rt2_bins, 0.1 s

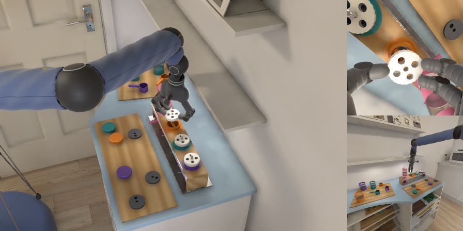R 844 -357 139, -1 15 -99, -61 78 12, 45, tips 0 -35 160, 15 33 161, -15 31 160. Camera 363 -1403 1152, 31 68 -66, 90 -43 -1

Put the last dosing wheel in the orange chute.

0 128 128 126 128 128 128 205 128 128 128 128 128 128 128 128 128
